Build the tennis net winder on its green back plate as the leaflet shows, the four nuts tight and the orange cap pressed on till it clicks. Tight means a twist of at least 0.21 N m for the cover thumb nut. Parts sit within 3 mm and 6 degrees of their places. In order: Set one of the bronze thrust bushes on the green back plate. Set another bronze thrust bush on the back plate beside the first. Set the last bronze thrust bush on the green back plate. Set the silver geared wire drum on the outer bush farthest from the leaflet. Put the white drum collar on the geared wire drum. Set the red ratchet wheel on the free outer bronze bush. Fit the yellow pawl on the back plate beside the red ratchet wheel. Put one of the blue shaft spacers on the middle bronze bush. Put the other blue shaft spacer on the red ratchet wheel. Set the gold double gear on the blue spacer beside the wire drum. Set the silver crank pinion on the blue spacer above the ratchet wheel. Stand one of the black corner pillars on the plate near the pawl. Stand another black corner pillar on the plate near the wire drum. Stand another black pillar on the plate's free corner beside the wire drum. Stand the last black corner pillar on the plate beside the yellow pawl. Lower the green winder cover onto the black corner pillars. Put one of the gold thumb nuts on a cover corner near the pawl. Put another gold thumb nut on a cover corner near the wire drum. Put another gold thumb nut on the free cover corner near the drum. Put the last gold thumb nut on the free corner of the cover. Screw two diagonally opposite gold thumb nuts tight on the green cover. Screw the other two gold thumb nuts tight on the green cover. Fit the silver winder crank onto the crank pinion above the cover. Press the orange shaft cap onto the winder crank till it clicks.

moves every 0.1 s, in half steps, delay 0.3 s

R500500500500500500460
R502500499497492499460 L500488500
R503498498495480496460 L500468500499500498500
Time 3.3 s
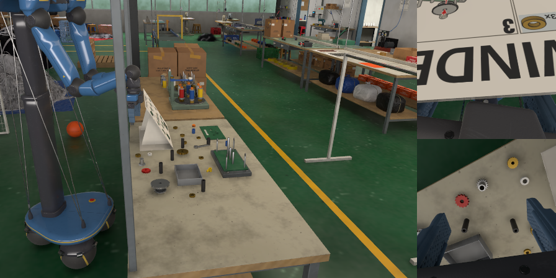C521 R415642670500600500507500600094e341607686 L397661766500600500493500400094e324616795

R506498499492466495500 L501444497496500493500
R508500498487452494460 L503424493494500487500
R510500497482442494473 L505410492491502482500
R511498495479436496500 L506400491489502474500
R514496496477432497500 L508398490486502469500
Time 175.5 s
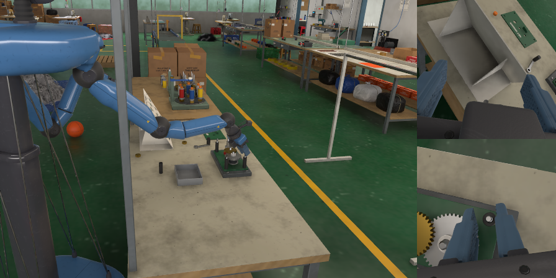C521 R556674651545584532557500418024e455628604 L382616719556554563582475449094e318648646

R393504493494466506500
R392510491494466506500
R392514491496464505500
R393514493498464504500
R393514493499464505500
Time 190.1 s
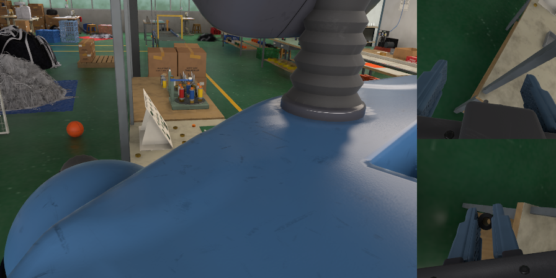C521 R474660416448583519448452570018e565657382 L435603430466554577581475553094e470642350

B484482514
B485484512
B488486511
B490488509
B492491507
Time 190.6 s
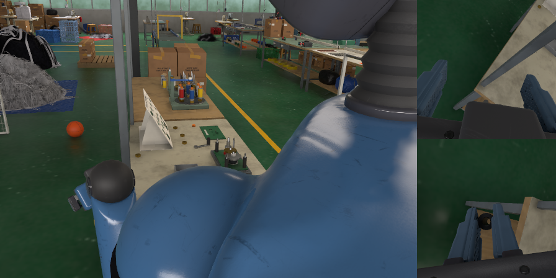C521 R485660413447583515443452567018e578657385 L445603424461554574577475559094e485642347

B494494505
B497497503
B499499501
B499498501
B496496503
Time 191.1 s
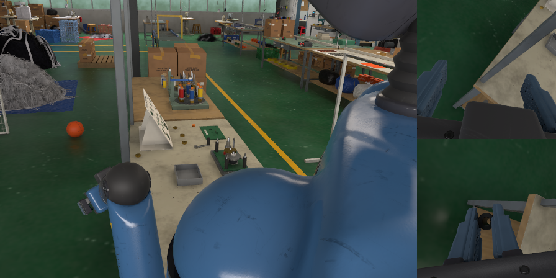C521 R490660412447583514441452565018e584657387 L450603422459554573575475561094e493642346

B494493505
B492491507
B490488510
B487486512
B485484513
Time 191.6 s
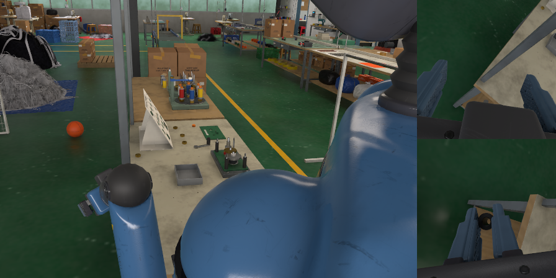C521 R491660411447584513440452564018e586657388 L451603421458554573574475562094e495642346

B483481515
B482479517
B480476519
B478474521
B476472523
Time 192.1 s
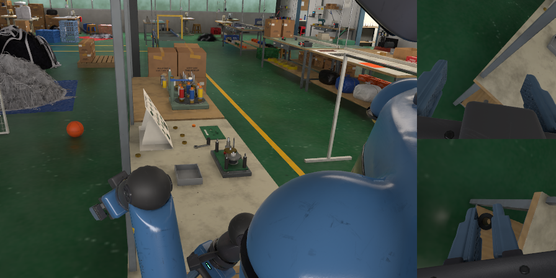C521 R498660410446584511437452561018e594657391 L458603418455554571571475565094e506642345

B474471524
B473468526
B472467527
B470465528
B469464529
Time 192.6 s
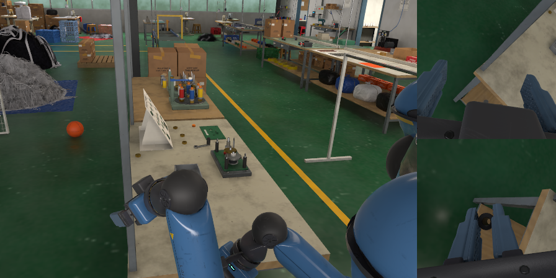C521 R511660408445584506432452556018e608657397 L470603413449554567566475571094e524642344

B468462530
B467461531
B466460532
B466460533
B465459533
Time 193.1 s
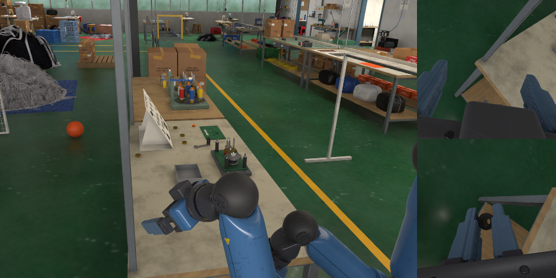C521 R528660408445584500427452548018e626657407 L487603408442554561557475578094e548642345

B465458533
L500500500 B464457534
B464458534
B464458534
B464458534
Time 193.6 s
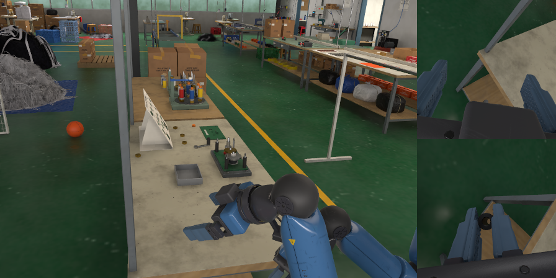C521 R548660409446584493421452538018e645657421 L507603404434554553547475585094e575642350

B465458534
B465458533
B465459533
B466460532
B467461531
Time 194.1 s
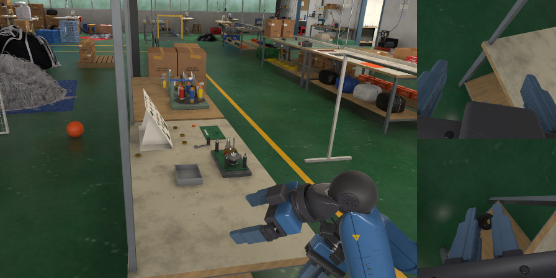C521 R568660414447584486417452528018e662657438 L528603403428554544536475590094e603642358

B468462531
B469464530
B470465528
B471467527
B473468526
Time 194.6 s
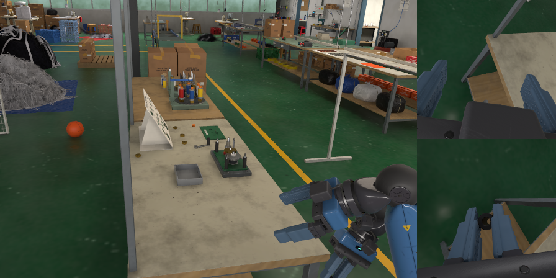C521 R586660420449583479414452517018e677657456 L548603405423554534524475594094e628642369

B475470524
B476472522
B477474521
B479476519
B481479518
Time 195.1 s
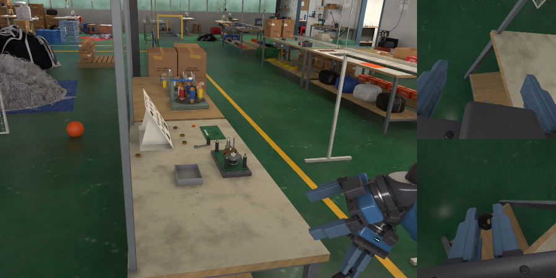C521 R600660428451583474413452508018e687657473 L564603408420554526514475596094e647642381

B483481516
B485483514
B488485512
B490488510
B491491507
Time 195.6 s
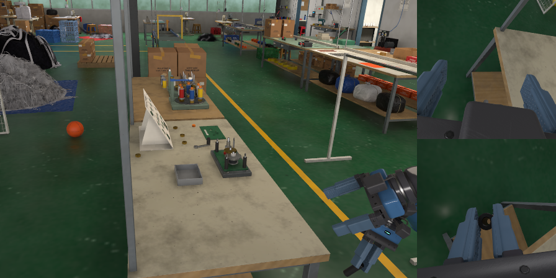C521 R610660433453583471412452502018e693657485 L575603411418554520507475597094e660642390

B493493505
B496496504
B499498502
B500498500
B500496500
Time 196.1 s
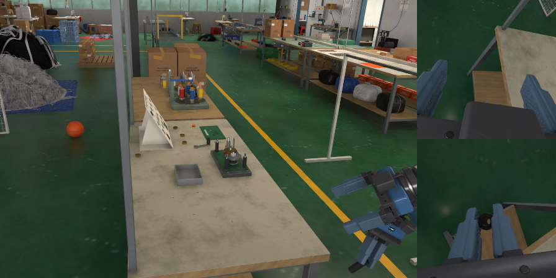C521 R615660437455584469412452499018e696657491 L581603414418554517504475597094e666642395

B500494500
B499490500
B499487500
B499484500
B499481500
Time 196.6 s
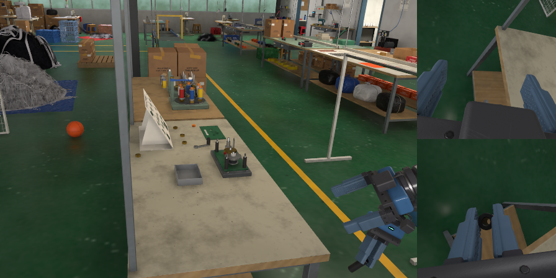C521 R614660438455584469412452498018e695657493 L580603414418554517503475597094e666642397

B499478500
B499475500
B498473500
B498470500
B498468500
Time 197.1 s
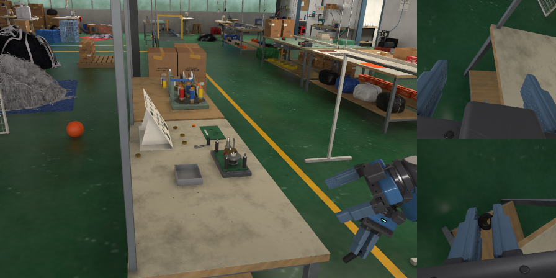C521 R613660447455584469412452498018e694657502 L579603424418554517504475597094e665642407

B498465500
B497462500
B497460500
B497458500
B498456500
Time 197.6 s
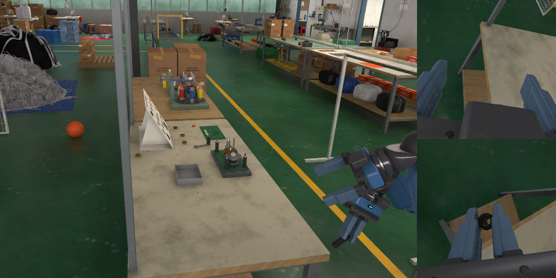C521 R611660464455584469412452498018e692657519 L577603441418554517504475597094e662642424

B497454500
B497452500
B497450500
B497448500
B497447500
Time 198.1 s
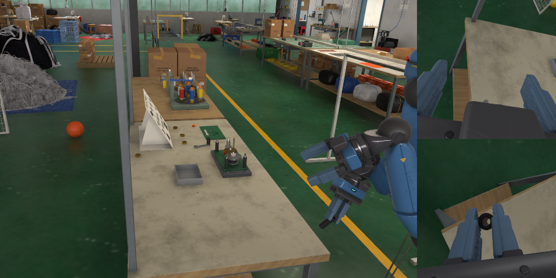C521 R608660488455584469412452498018e689657543 L574603465418554517504475597094e659642447

B497445500
B496444500
B496443500
B496442500
B496440500
